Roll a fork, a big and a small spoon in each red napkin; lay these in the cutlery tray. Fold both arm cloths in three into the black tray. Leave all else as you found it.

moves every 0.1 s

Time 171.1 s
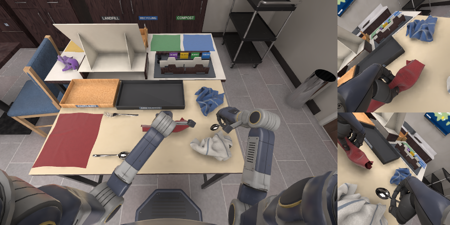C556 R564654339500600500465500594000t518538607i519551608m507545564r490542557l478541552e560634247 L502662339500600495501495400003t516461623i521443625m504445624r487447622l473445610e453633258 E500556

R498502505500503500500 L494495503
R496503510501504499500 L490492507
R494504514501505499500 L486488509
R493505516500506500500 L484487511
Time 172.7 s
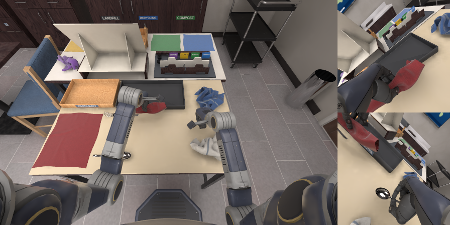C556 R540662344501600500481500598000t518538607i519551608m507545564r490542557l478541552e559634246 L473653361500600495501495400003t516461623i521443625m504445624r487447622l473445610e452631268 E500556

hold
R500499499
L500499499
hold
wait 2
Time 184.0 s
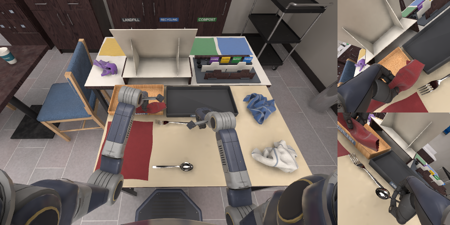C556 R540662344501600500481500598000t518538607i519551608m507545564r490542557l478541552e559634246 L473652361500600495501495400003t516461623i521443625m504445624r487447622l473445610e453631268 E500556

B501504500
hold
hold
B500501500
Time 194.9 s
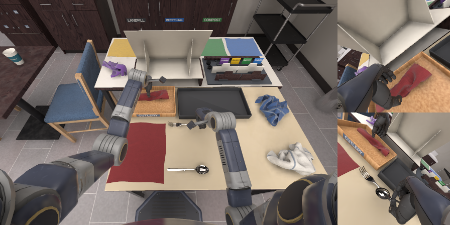C556 R540662344500600500481500598000t518538607i519551608m507545564r490542557l478541552e558634245 L474659395500600500500500400046t515483625i521422625m504422626r487422622l473420609e455618293 E500556

L488481478500504500500
L487482476500505500500
L486483475500505500500i500501500m500501500r500501500l500501500
L484486474499505500500
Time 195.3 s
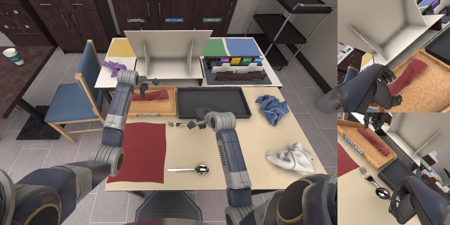C556 R540662344500600500481500598000t518538607i519551608m507545564r490542557l478541552e558634246 L468651385500600500493500400046t515483625i521423625m504422626r487422622l473420609e452623286 E500556

L481489474499505500500t500498500i500503500m500503500r500502500l500502500
L478492472500505500500t501494499i500502500m500502499l500502500
L477494471500505500500t500497500i500503500m500503500r500503500l500502500
L478496472499504500500t500495500m500502500r500502500l500502500
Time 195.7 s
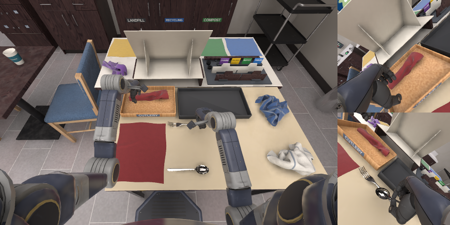C556 R540662344500600500481500598000t518538607i519551608m507545564r490542557l478541552e558634246 L459647374500600500485500401039t515480624i521425625m504425625r487425622l473422609e449627277 E500556

L480496476499504500500t500500501r500502500l500502500
L485497482500503500500t500496500i500502500m500501500
L491498488500502500500t500501500i500501500
L496499494
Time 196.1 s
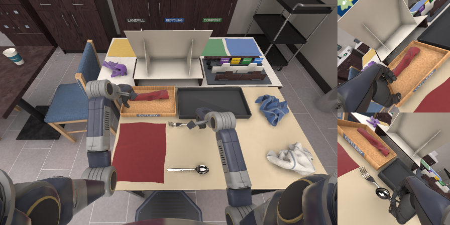C556 R540662345501600500481500598000t518538607i519551608m507545564r490542557l478541552e559634246 L453646366500600500481500402035t515477625i521427625m504427625r487427622l473424609e447630272 E500556

Li500499500
hold
hold
B497502500
B489508500
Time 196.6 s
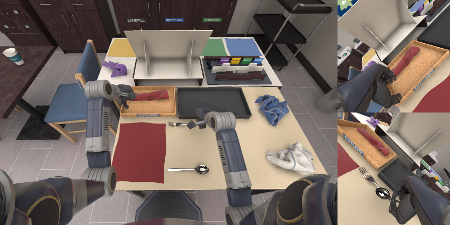C556 R540662344500600500481500598000t518538607i519551608m507545564r490542557l478541552e558634245 L452646365500600500481500402037t515479625i521427625m504427625r487427622l473424609e447630271 E500556

B477516500
B465523499
B456528499
B451532499
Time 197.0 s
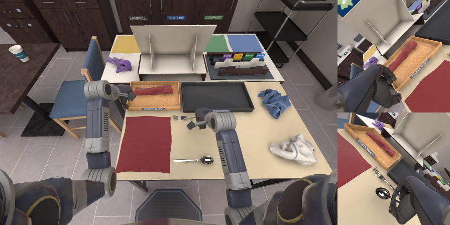C556 R540662343500600500481500598000t518538607i519551608m507545564r490542557l478541552e557634244 L452646364500600500481500402037t515479625i521427625m504427625r487427622l473424609e447630270 E500556

B451533499
B454530499
B460526500
B469520500
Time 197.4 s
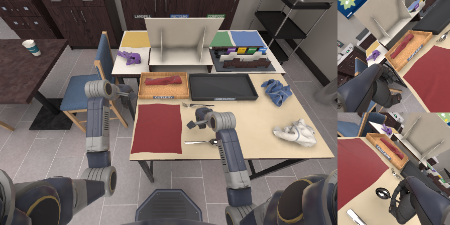C556 R541662345501600501481500598000t518538607i519551608m507545564r490542557l478541552e558634245 L453646366501600500481500402037t515479625i521427625m504427625r487427622l473424609e447630271 E500556

B480513499
hold
hold
hold
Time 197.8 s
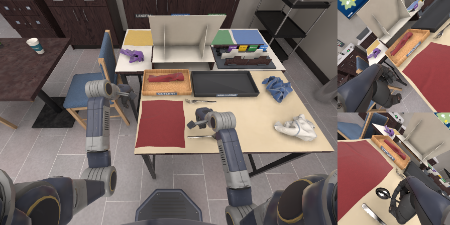C556 R541662345501600501481499598000t518538607i519551608m507545564r490542557l478541552e559634247 L453646366501600500481500402037t515479625i521427625m504427625r487427622l473424609e448630273 E500556

hold
hold
hold
hold
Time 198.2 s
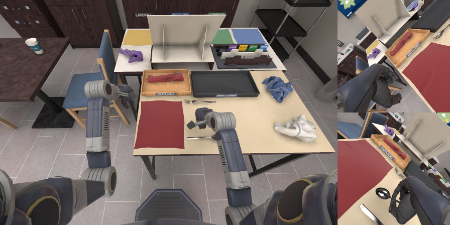C556 R540662344500600500481500598000t518538607i519551608m507545564r490542557l478541552e558634245 L453646365500600500481500402037t515479625i521427625m504427625r487427622l473424609e447630271 E500556

hold
hold
hold
R495500500500501500500
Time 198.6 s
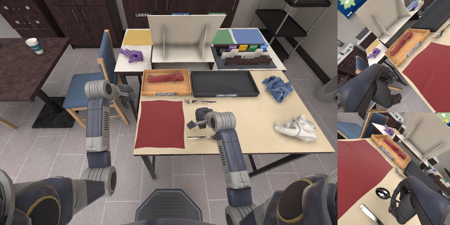C556 R540662344500600500481500598000t518538607i519551608m507545564r490542557l478541552e558634246 L453646365500600500481500402037t515479625i521427625m504427625r487427622l473424609e447630272 E500556

R489500501
R480501503500502500500
R473502505500504500500
R468502507500505500500
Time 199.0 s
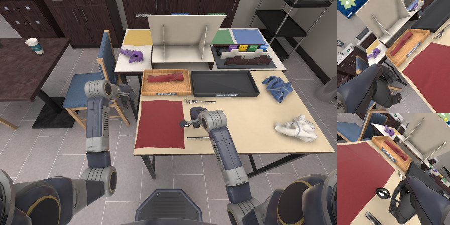C556 R532663346501600500485500599000t518538607i519551608m507545564r490542557l478541552e561634250 L453646365500600500481500402037t515479625i521427625m504427625r487427622l473424609e447630272 E500556

R466503507500505500500
R465503507500504501500
R465503507501504501500
R465503507501505500500
